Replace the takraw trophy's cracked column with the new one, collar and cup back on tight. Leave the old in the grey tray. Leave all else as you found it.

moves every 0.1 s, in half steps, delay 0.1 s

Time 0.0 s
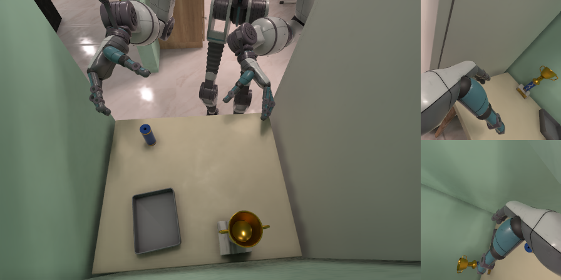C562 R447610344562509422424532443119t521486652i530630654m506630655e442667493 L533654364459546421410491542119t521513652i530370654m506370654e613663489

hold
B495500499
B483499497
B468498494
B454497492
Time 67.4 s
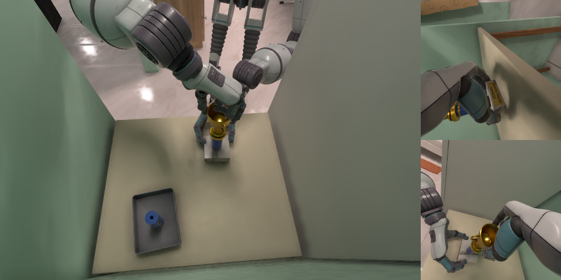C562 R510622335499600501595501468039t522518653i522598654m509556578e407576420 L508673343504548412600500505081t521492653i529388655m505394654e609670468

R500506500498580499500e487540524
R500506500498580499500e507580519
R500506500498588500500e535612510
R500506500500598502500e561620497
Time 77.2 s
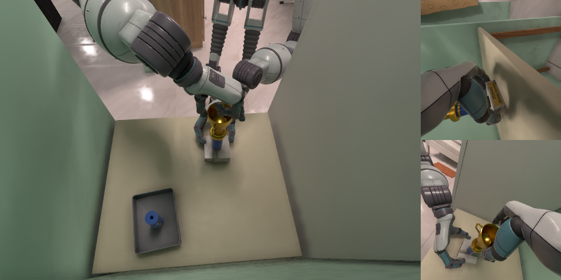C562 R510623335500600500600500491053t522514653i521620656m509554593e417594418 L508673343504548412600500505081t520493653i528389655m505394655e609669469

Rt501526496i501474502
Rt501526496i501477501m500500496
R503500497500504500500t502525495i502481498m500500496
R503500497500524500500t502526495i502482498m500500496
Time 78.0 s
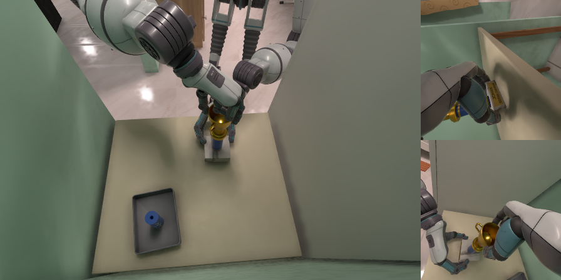C562 R510623335499600501590501456038t520521653i524604657m509554582e412595422 L508673343504548412600500505081t521493653i528389655m504394654e609669468

R503498495498590499500t506525495m500501497
R503498495498588499500t507530494i500479497
R503498495496584499500
R503498495496578499500
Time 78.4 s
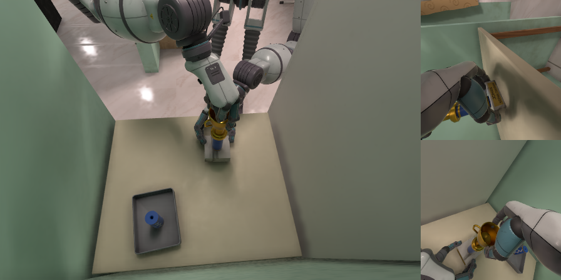C562 R510623335500600502548501412036t517522652i524602656m509555579e410599426 L508673343504548412600500505081t521493653i528389655m504394654e609670468

R503498495496572501500t511530494i499481498
R503498495498564500500
R503498495496554501500t514530494
R503498495496540501500
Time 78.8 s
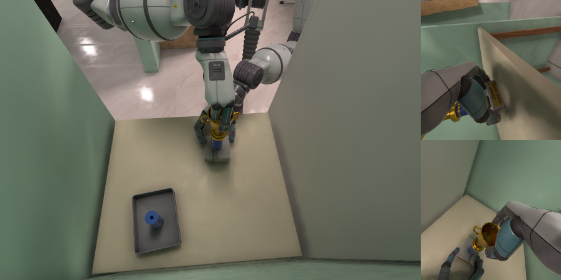C562 R510624335501600501504501400036t514523652i524602656m509555579e416602423 L508673343504548412600500504081t520493653i528389655m504394654e610669468

Rt516529494
hold
Rt517529494
Lt506469498i501520500
Rt518530494i498481498 Lt503485500i500510500m501504499
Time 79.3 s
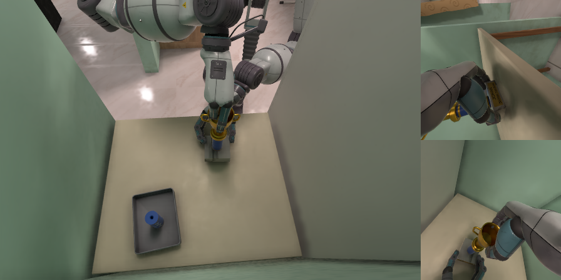C562 R510624335501600500493500400035t514523652i524602656m509555579e419604421 L508673343503548412600500504081t520493653i528389655m505394654e610669468

L496508501t500499500i499500500m500499500
Lt501500500i500499500
Rt518529493 Lt501499500i500498500
L497504503t501498500i500498500m501498500
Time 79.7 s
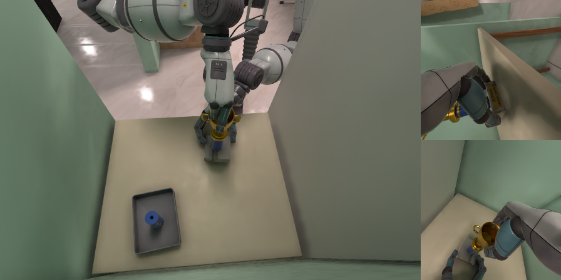C562 R510624335500600501493501400036t519523653i522603656m509555579e419603421 L508674343504548412600500504087t518499652i528389655m504393654e610669468

R499498496 Li500498500m500498500
R499498496498506500500t512528494 Lt503500500i500495500m500494500
Lt505503501i501491500m501489500
L493490514t506507501i501492500m502486500
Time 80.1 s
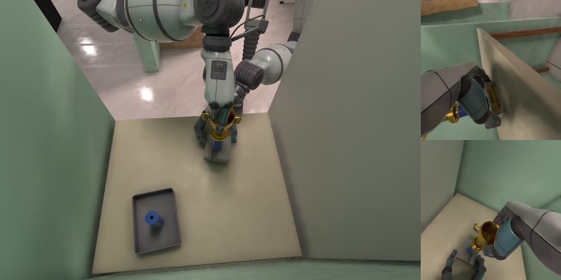C562 R510623335500600501493501400035t523524653i521604656m509555579e419603421 L509674343504548412600500504095t518501652i528384655m504388654e610669468

Rt508527494 L494470534t505508501i501489499m501489500
L496456559t503507499i501492499m500491500
R500496498t500525494i502477498 L501450578t500504499i501495499m500495500e495506557
R501484496 L506456591t498501500e499506572
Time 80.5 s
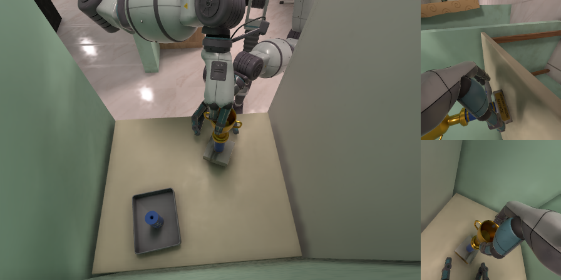C562 R510624335500600501491501400034t532526653i520605656m509555579e419603421 L508668351504548413600500504119t524512652i530371654m505373654e609670472

R501468487498500500500t496524494 L510468600e508502584
R505462464498496500500 L513480602i500501500e514498589
R511474437498492500500e524470471 L514482599e514494591
R515484418500492498500e533472467 L513486585i500501500e513492579
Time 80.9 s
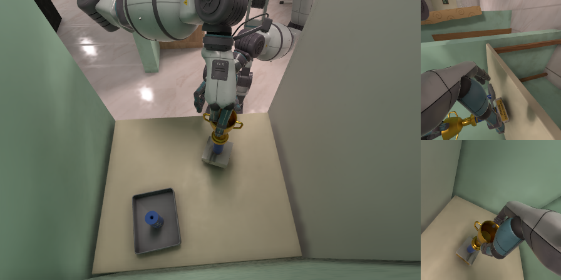C562 R511619329500600500492500400034t528526653i520605655m509555579e421601418 L510661372504548413600500505119t522512652i530372654m506372654e611670488

R515488410498492499500t498524494i503475498e539476466 L510490566e509492564
R516490405498490499500e543476467 L506494540e506494540
R516494405498490499500e547476466 Le500498518
R516492405498490499500e550474467
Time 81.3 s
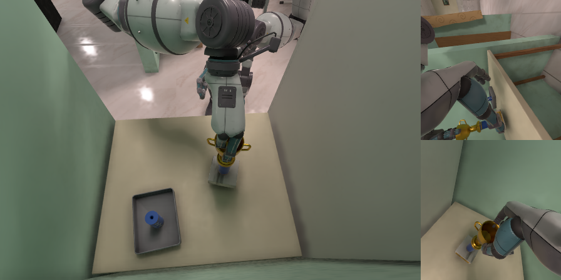C562 R514619311500600501499501400034t526526653i520606655m509555579e429595411 L512659384504548413600500505119t522512652i530372654m506372654e614669502

R516494407496490499500e553474466 L500502502
R516494407496490499500t498524494i504475498e558472467
R514492408496490499500e564468466 L500500502
R516490407496492499500e570464466
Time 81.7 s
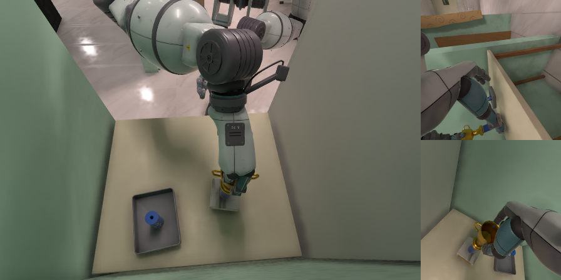C562 R517619291500600502506502400034t524526653i521606656m509555579e441590404 L512659384505548413600500505119t522512652i530372654m506372654e613669503

R516494407496492499500e578462466
R517496411496490499500e583460469
R515498418496490499500e584452471
R511506437496494501500e569452479
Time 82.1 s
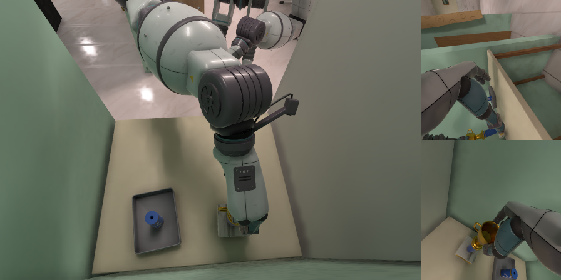C562 R521619272500600502513502401034t523526653i521606656m509555579e458582397 L512660383505548413600500505119t522512652i530372654m506372654e613669502

R507516461496496501500e542466488
R502520481e515484494
R498516492e500494498
R500508500e494498499
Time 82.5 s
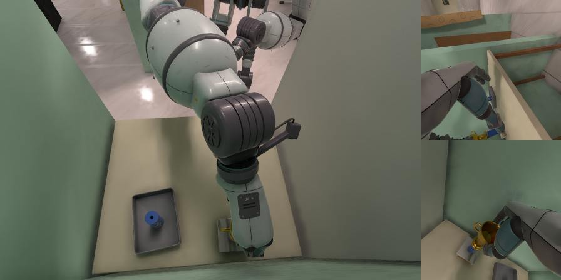C562 R522623264500600501516501401034t522526653i521606656m509555579e469574394 L512660383504548413600500505119t522512652i530372654m506372654e613669502

Re496502501
hold
hold
R502508500
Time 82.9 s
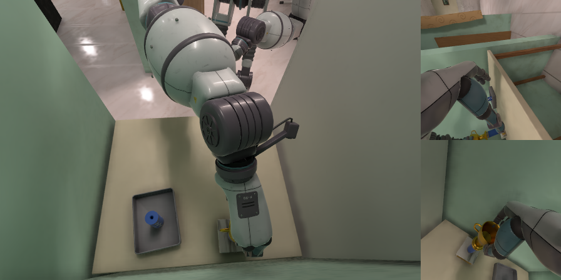C562 R522624264500600500516500401034t522526653i521605656m509555579e469573394 L512659384504548413600500505119t522512652i530372654m506372654e613669502

hold
R502512500t501518496i502482499
R501510498t500505499i500495500
Rt501500500i500501500e498494499
R504508499t501500500
Ri500502500
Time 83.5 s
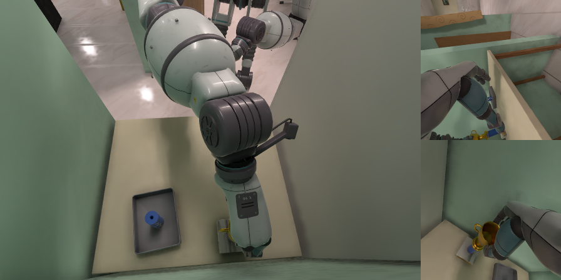C562 R522624264500600500516500401037t520523653i521605655m509555579e468573394 L512659384504548413600500505119t522512652i530372654m506372654e613669502

Rt501501500
Rt501498500i500504500
Rt501491500i500509500m500499505
R500494500t501482500i500513500m500500507
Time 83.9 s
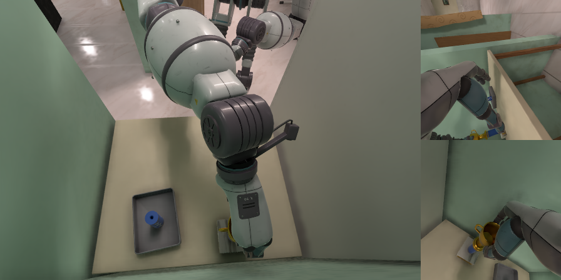C562 R522625264500600500516500401040t521521653i521608655m509555579e468573393 L512659384504548413600500505119t522512652i530372654m506372654e613669502

R500468500t500479500i500512499m500500507e491470496
R499438506498500500500i501508498m500500508e472448497
R498416525494500499500t500494500i501503499m500500507e437450503
R500416551490500500500i500502499m500500505e407470515
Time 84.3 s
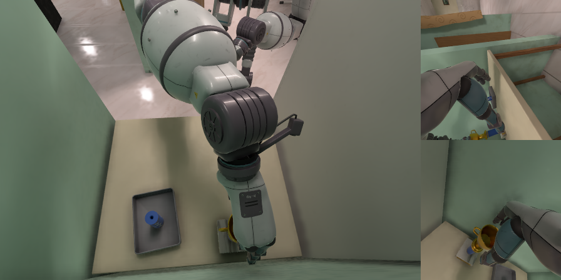C562 R522619264500600499516499401068t521500653i521622655m509555588e466567393 L512659383504548413600500505119t522512652i530372654m506372654e613669502

R502426574485500499500e388484523
R504438590482500500500i500503499
R505444598482500500500i500503499
R506446601482500500500i500502499e410510535
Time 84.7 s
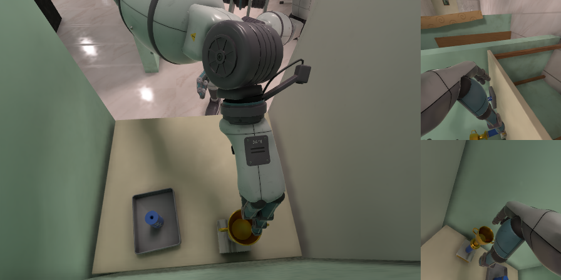C562 R522603278499599488516488402068t521499653i522618656m509555593e444563398 L512659384504548413600500505119t522512652i530372654m506372654e614669502

R505446598482500500500i500502498
R506450589482500500500i500503498
R504456573485500499500i500502498
R503472555492500500500
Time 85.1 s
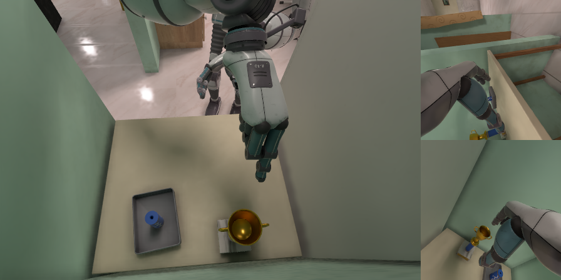C562 R523592297499596473516474405066t521499653i522615657m509555593e427564404 L512659384504548413600500505119t522512652i530372654m506372654e614669502

R503486528496500501500
R502496508
hold
hold
